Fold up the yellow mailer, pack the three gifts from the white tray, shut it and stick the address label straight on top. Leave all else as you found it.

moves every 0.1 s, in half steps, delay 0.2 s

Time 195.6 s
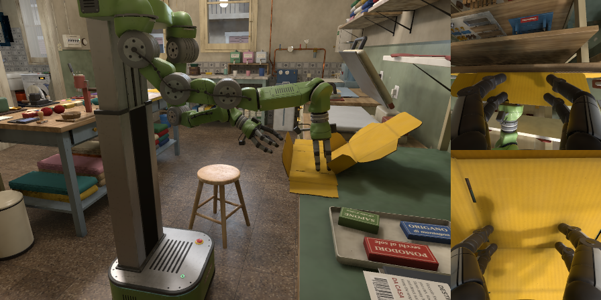C519 R585597490515599497525500597107t518439647i518561646m482560647r482439647e499536493 L547591525578550462543501590075t519546647i518455647m482455647r482545647e441577596

Rt500506501 L506500528513488531500m500490499
L506500528513488531500
L506500528513486531500
L507500526511486531500m500499500
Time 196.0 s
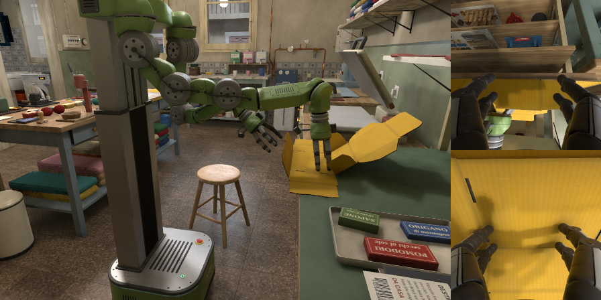C519 R586597490515599497524499597107t518439647i518561646m482560647r482439647e499536493 L548592532569567474534502594105t519560647i518440647m482440647r482560647e447575591

Ri500492502 L508498527511486531500
L508500532510488528500e545486472
Rt499507501 L513504549504492522500e524496489
L518512570498496513500
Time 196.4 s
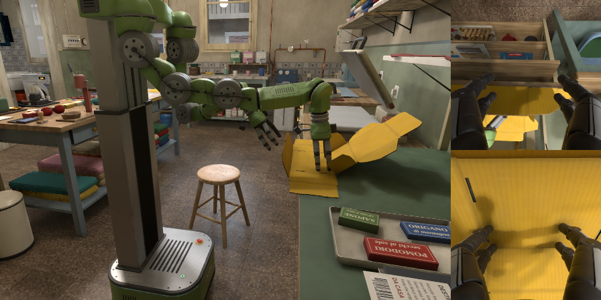C519 R586597490515599497524499597107t519439647i518561646m482560647r482439647e499536493 L548592537557580484526501597106t519561647i518439647m482439647r482560647e453572587

L522512579492500509500
L521512581493500507500
Ri500491502 L522512579493500507500
L523510570493500507500
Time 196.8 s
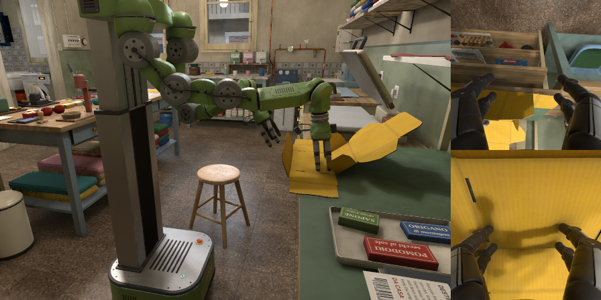C519 R585597490515599497524499597107t518439646i518562646m482560647r482439647e499536493 L551593551550585482524506597106t519561647i518439647m482439647r482560647e455572587

L528500540
L532490509
L533484493
L530486491
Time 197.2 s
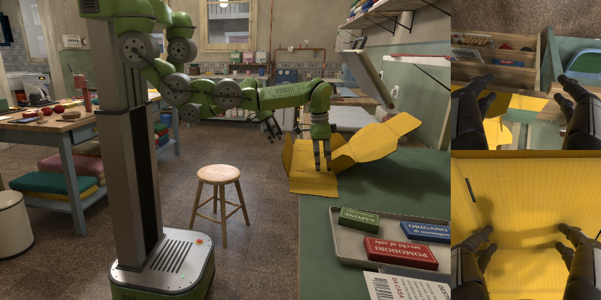C519 R586597490515599497524499597107t518439646i518561646m482560647r482439647e499536493 L557594562546586479524511597106t519561647i518439647m482439647r482560647e459571588

L519492493
Rt499508502
Ri500491503
hold
